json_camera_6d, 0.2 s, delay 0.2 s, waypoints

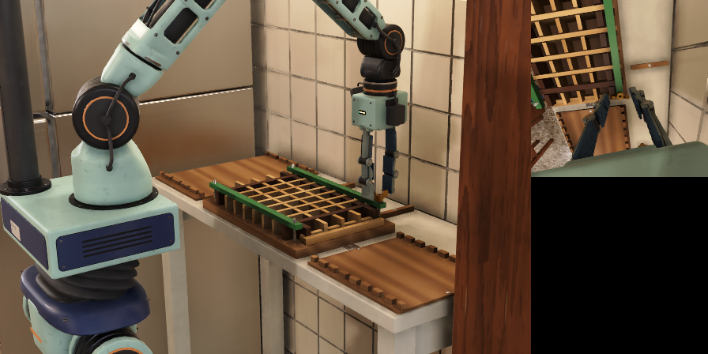R 219 15 1649, 2 95 30, 76 -21 61, 47. Base. Camera 590, -3 -96 -29
{"arm": {"position": [0.219, 0.015, 1.649], "rotation": [-0.645, -0.213, 0.734, 0.764, -0.208, 0.611], "gripper": 0.047}, "base": [0.000, 0.000, 0.000]}

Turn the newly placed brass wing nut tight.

{"arm": {"position": [0.221, 0.015, 1.648], "rotation": [-0.999, 0.031, -0.026, -0.034, -0.289, 0.957], "gripper": 0.047}, "base": [0.000, 0.000, 0.000]}
